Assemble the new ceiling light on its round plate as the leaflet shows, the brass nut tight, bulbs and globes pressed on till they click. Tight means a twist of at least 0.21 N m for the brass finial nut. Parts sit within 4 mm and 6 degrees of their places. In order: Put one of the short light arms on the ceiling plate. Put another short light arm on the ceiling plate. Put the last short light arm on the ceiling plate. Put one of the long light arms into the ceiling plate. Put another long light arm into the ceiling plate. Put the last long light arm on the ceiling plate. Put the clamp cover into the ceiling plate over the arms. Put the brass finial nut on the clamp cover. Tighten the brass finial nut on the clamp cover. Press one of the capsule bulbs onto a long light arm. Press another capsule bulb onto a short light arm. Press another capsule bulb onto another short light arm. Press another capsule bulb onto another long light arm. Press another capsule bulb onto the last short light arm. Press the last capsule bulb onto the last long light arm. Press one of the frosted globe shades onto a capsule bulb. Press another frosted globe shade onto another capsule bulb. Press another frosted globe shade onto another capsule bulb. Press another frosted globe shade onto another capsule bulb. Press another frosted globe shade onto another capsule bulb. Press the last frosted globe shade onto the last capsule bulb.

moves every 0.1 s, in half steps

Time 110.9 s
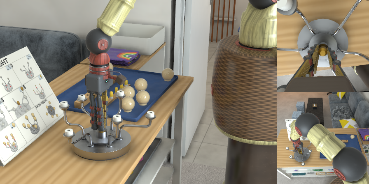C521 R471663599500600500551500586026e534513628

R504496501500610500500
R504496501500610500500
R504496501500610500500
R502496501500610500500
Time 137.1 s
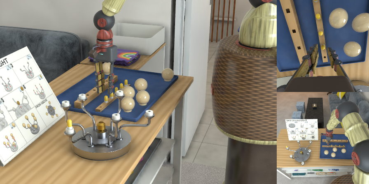C521 R469666686500600500589500454030e530511678

R502534499
R500528500
R504514501
R504502501
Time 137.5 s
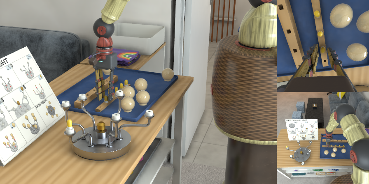C521 R468673686500600500589500454030e527516679

hold
hold
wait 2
R502498501500500500470
hold
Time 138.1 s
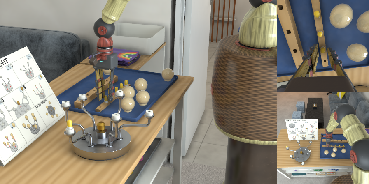C521 R469673686500600500589500454030e527516679

hold
hold
hold
hold
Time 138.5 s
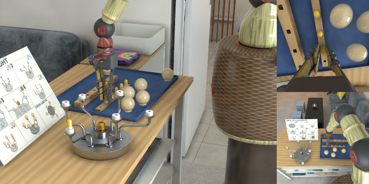C521 R469673686500600500589500454022e527516679

hold
R502494501
R502482501
R502464501
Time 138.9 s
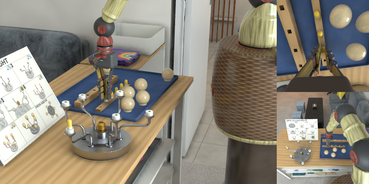C521 R469671686500600500589500454012e528515678

R504442493500498500500
R505426483500496500500
R508414459500492500500
R512410433498488499500
